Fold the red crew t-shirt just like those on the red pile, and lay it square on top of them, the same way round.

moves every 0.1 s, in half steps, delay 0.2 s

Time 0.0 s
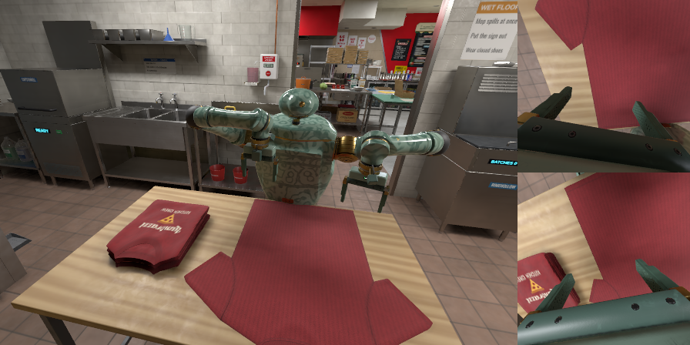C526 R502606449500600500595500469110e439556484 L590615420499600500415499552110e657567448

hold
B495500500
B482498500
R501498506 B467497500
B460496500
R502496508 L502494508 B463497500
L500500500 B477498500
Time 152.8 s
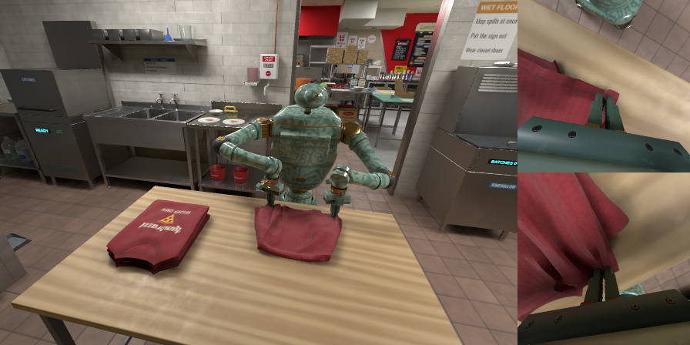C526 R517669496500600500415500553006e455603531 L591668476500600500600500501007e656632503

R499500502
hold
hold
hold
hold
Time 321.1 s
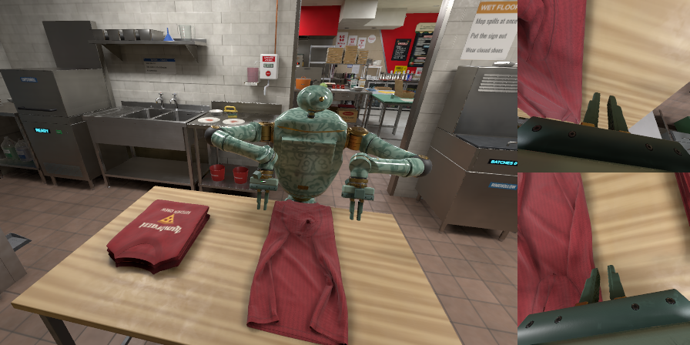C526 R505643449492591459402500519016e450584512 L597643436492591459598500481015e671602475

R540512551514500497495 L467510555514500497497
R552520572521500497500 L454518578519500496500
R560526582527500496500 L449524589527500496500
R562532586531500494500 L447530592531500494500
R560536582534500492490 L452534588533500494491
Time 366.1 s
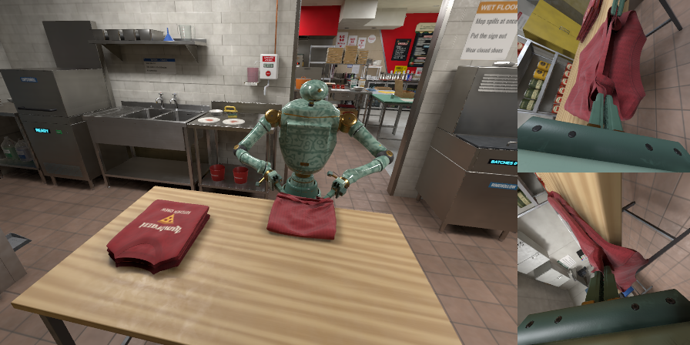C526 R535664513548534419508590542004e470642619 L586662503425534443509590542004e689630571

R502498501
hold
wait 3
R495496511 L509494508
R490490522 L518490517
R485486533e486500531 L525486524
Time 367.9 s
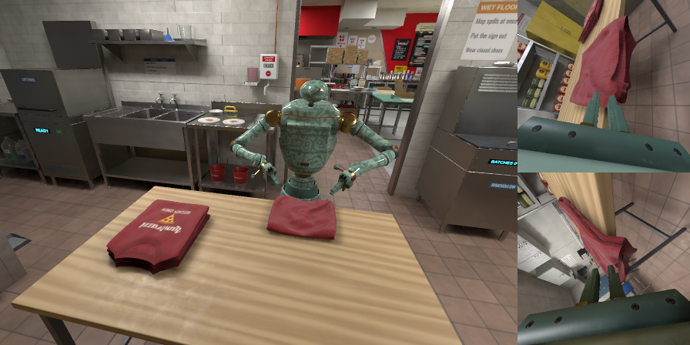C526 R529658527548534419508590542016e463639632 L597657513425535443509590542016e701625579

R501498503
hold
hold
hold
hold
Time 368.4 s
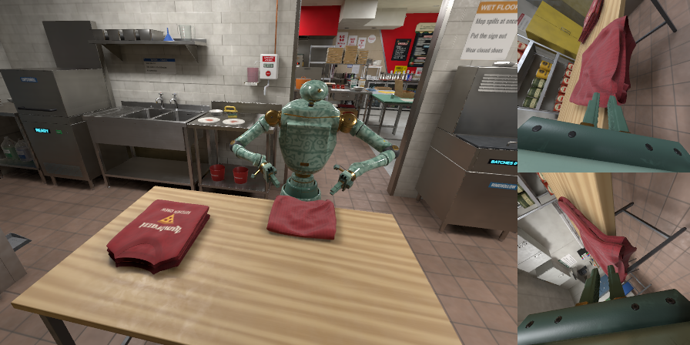C526 R529658527548534419508590542016e463639632 L597657513425535443509590542016e701625579

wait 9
R496502502499494504505 L508502498497506498505
R489506502496488509511 L515504496493512495511
R483508503493484510500 L519504494490516493500
R483508503493482510509 L521506495488518492508
R484506501492480512500 L519506496488520492500
R491506503493480510500 L518506495491518492500
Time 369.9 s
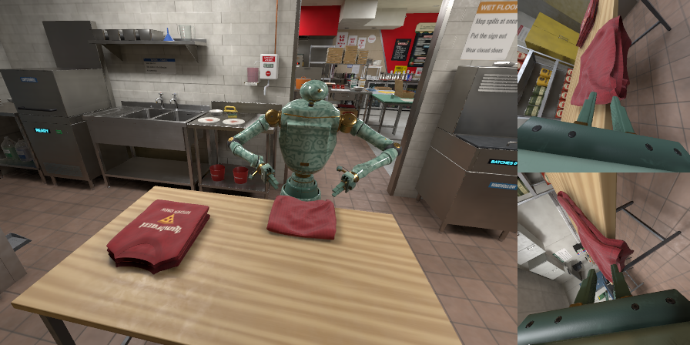C526 R527659527553534422499592540035e459633630 L600658512422534448516592536034e702621578

R492508502493484510509 L516506494493516493510
R496508499494486508500 L515506496492514494500
R492508502497488508500e493400439 L511504498492514494500
R484504501497488508500e498410450 L509504497493512495500
R483506503496488509500e502438465 L508504498493512495500
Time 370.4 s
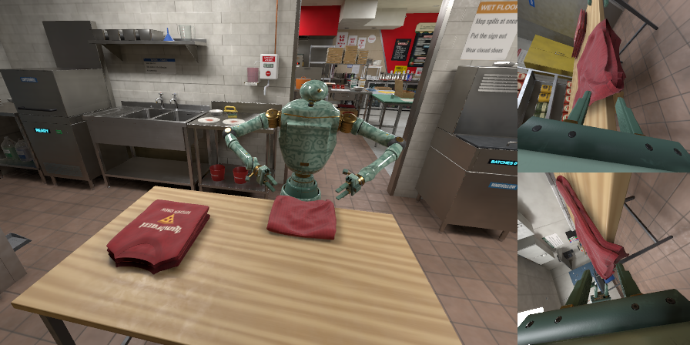C526 R524661527561534429486593533045e453615621 L604660511417535456526593525045e703611574

R491510503496486509510e505464475 L508508498493514493510
R491510499494480513500e512462465 L511508495490520490500
R491514499492474516509 L511510495485528490509
R492516497492472516500 L508514498488530489500
R495518494494474513507e520484460 L504516498491526492507
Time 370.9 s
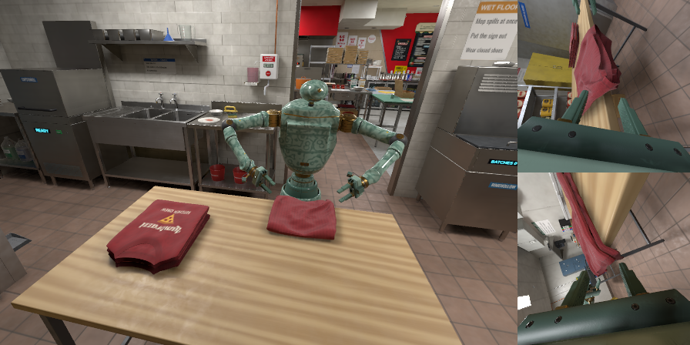C526 R520663527567537436473593525063e454599611 L607661509414537466535593513063e701605571

R497516493497476508500e522496461 L499514494495522494500
R498518492501480503506 L497516493498520496506
R500514490502482501500 L496512492499518497500
R501516491502484501506 L494516491501516498506
R504514491501486503500 L492514490501514498500
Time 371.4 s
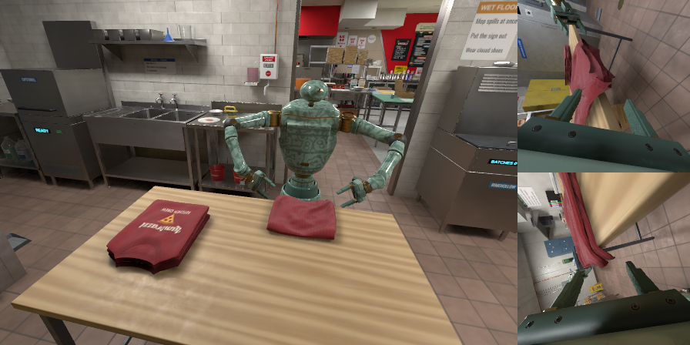C526 R519668525577540450462591514077e459594601 L607665508410540483541591498077e696603564

R505514489501486503504 L492514490501514498504
R505510489501488503500 L493512493501512498500
R507510490502488501503 L493510493501512498503
R507510493500490500500 L492508494499510497500
R506508495500492500500 L493506495499508497500
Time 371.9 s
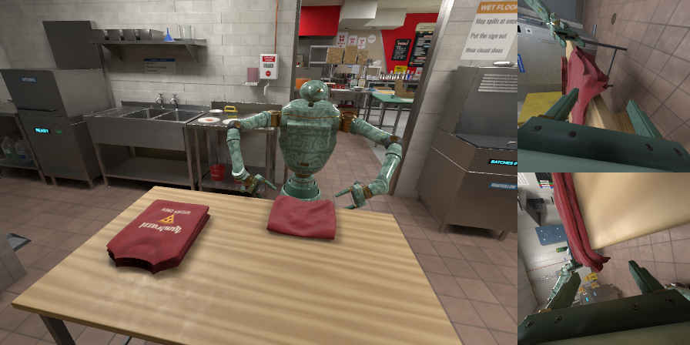C526 R520671522582542461459590510090e465596593 L605669505409541495542591494090e688605559

L497504498
R501500498
hold
hold
R498498506499500502500
R499496512496498502496
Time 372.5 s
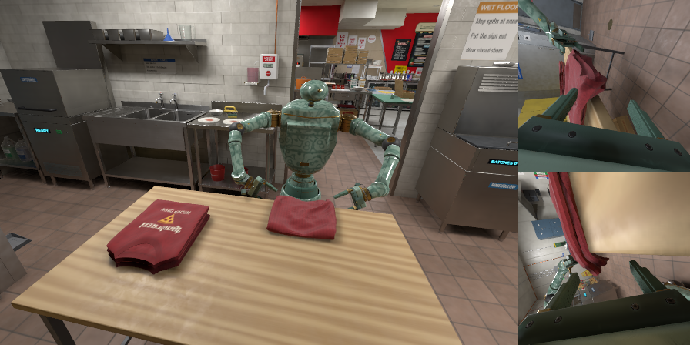C526 R521673520584542465458590508090e469598590 L604670504410543499543590492090e684605556

R498494513493498503500
R499494512493498503500
R501494513493498503500
R500494514493496503495
R499494516493496503500
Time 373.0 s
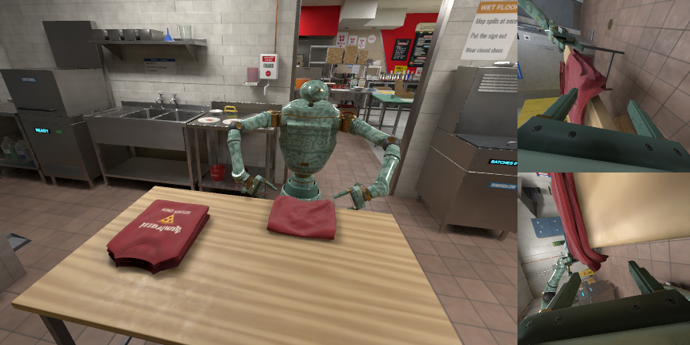C526 R521672523583542464456590505086e467597592 L604670504410543499543590492090e684605556

R499494516492496504497
R499494516492498504500
R499494516491498503496
R499494516491496503500
R499494516491496503497
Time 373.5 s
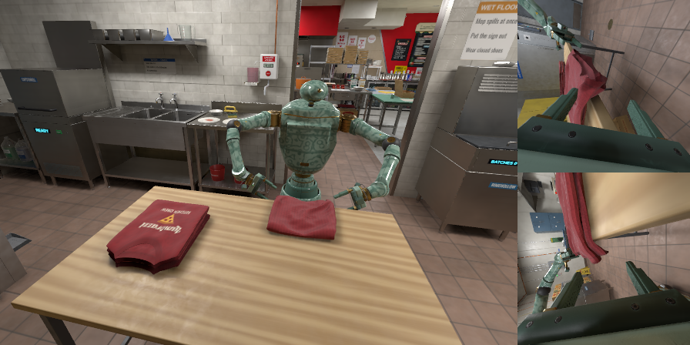C526 R520671526583543464453588498078e464595595 L604670504410543499543590492090e684605556

R500494517491496503500
R500494517491496503496
R500494514491496503500
R498494513489496505496
R498496513489496505500
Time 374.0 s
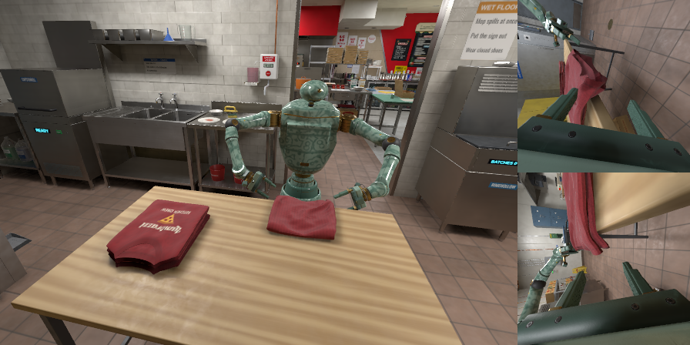C526 R520670530583542463451586489067e461594599 L604670504410543499543590492090e684605556

R499496512489496505497
R500496510485494507500
R500496507482492509500
R501496506478488511500
R501496506475486512500
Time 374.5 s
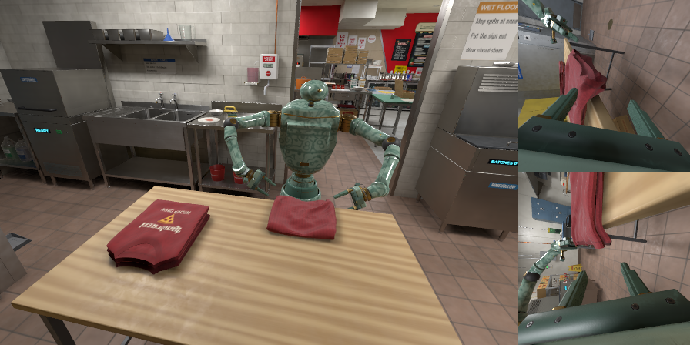C526 R520669533582542462447582478060e459593602 L604670504410543499543590492090e684605556

R501496506472486512500
R500498507471486514500
R498498506471486514500
R499496504471484514500
R501498506471484514500
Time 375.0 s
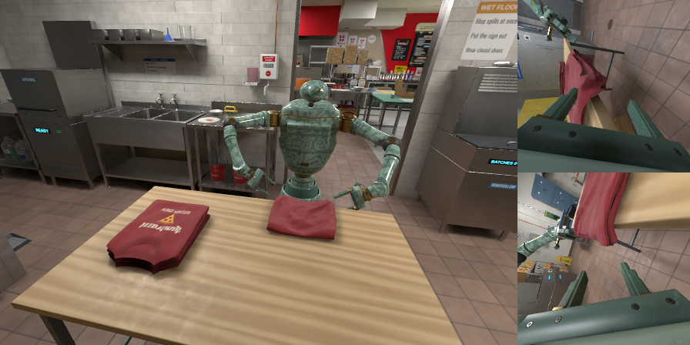C526 R520668535582543462443568454060e457594604 L604670504410543499543590492090e684605556

R501498506469484513500
R501498506469484513500
R499498504468484515500
R501496503468486515500
R501498503468484515500
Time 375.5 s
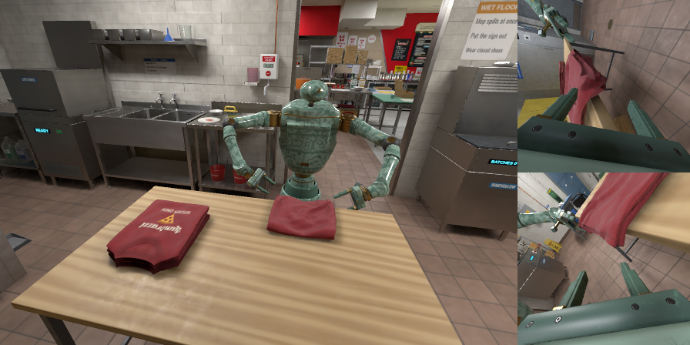C526 R520668536582543462444545430060e456595606 L604670504410543499543590492090e684605556

R501498503470484516500
R501498503468484515500
R501498503468484515500
R501498503467484516500
R499498502467484516500e501494498
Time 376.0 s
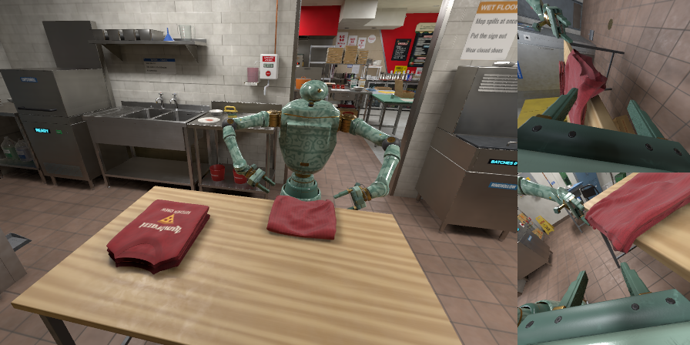C526 R520667536581544461451515414060e455597609 L604670504410543499543590492090e684605556

R499498502471484514500
R500500500482490509500
hold
hold
hold
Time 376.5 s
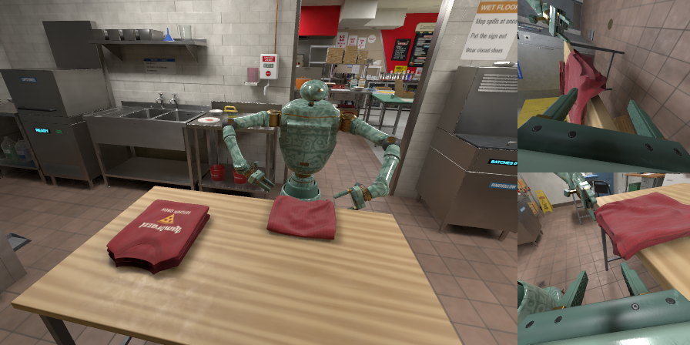C526 R520667536581544461463486408060e455596609 L604670504410543499543590492090e684605556

R502498501487494505500
R500498500475486512503e501496498
R500500500470484516500
R501498498467484516500e502494494
R500500500467484516500
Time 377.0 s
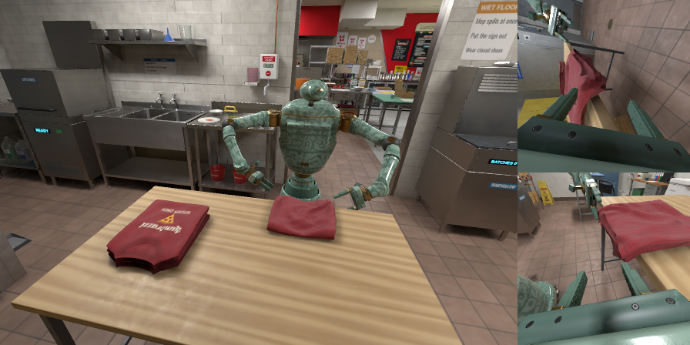C526 R520667536581544461470473408063e455597609 L604670504410543499543590492090e684605556

R499500497470482516500
R499500497470482516500e502498497
R499500497468484515500
R499500497468484515500e502500497
R501502498470484516500
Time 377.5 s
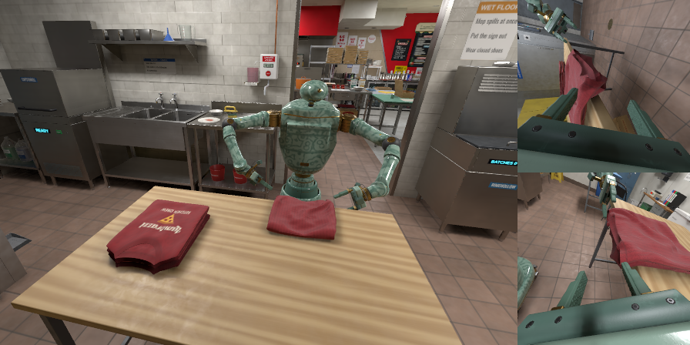C526 R520668535580545460490445417063e455596608 L604670504410543499543590492090e684605556

R501500498471484514500
R501500498471484514500e501500498
R499502497471486514500
R501500496473486515503
R499502497474486514500e503496492
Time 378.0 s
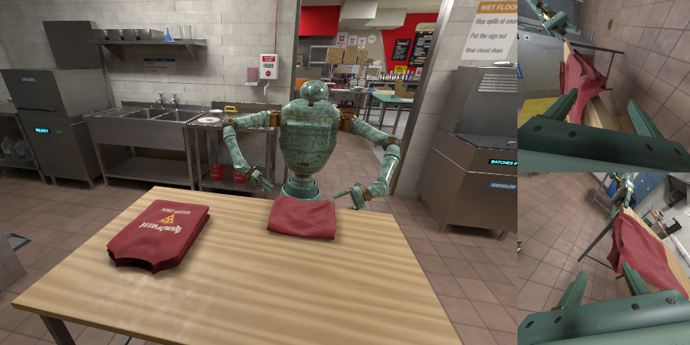C526 R520668535580545460510425435063e456597608 L604670504410543499543590492090e684605556

R499500494474486514503
R501502496477488513500
R501500496479490510504
R499500494483492508500e503500495
R500502493488494507503
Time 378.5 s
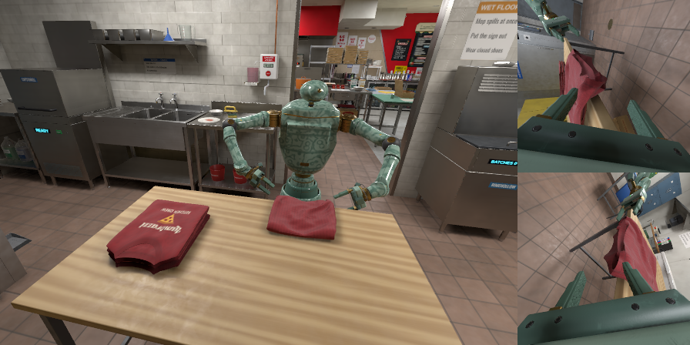C526 R520669533579546459527414456070e456597607 L604670504410543499543590492090e684605556

R501500491489494505500
R501502491489494505503
R501502488492496504500
R501502488492496504503
R501502488492496504500
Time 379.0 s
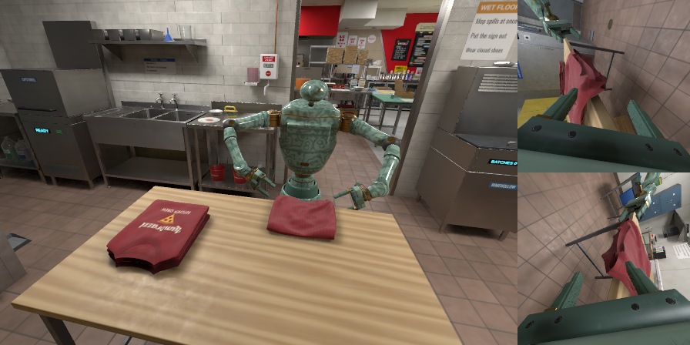C526 R520669531579545459534412467077e457597605 L604670504410543499543590492090e684605556

R501502488489496505500
R502502487489496505500e508500488
R502502487492496504505
R500500486492496504500
R501502488493496503500
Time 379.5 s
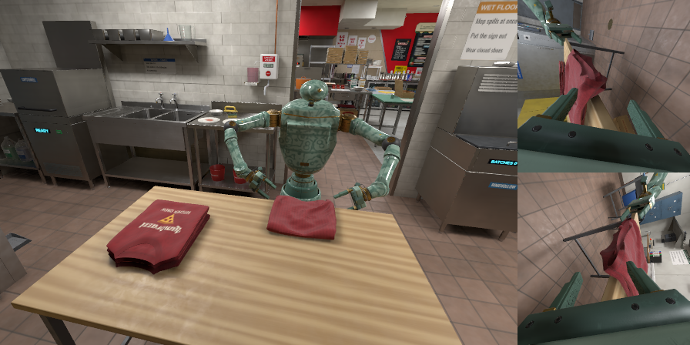C526 R520670527579545458538411475084e459599603 L604670504410543499543590492090e684605556

R500502490493498503500
R500500490493498503504
R500500490493498503500
R501502488495496504500
R501502491495496504500
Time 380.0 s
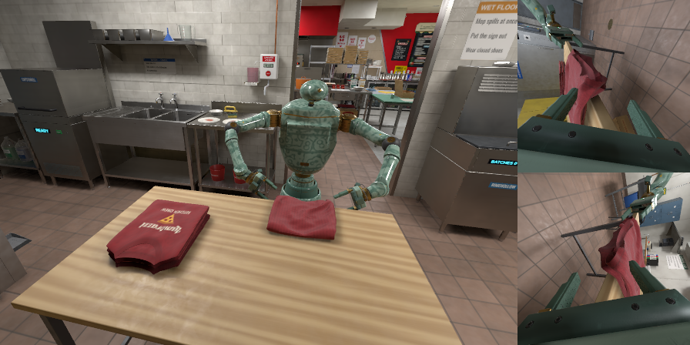C526 R520671524579545458542411482089e460600601 L604670504410543499543590492090e684605556

R501500491495498504500
hold
hold
hold
R499502497496498499505 L500500500497500501504
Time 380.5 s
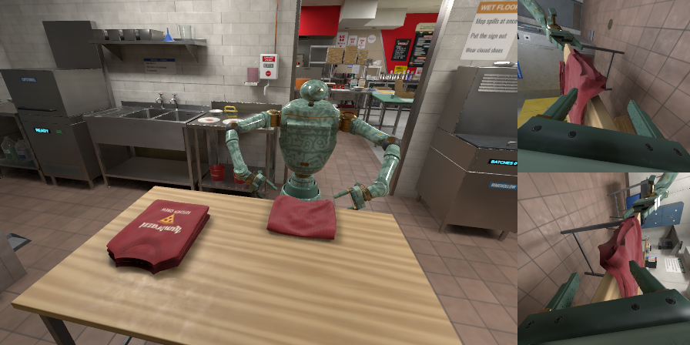C526 R520671522578546458544411486089e462600599 L604670504410543499543590492090e684605556

R499504494492496502512 L498502499493500500510
R503506492491494503500 L496504499489498498500
R507506490491492503505 L494504498489498498505
R511506491488492504500e513506485 L489504498489498498500
R514506490491494503500e514502483 L484504499489498498500
R520502492493496503500e512498482 L477502501
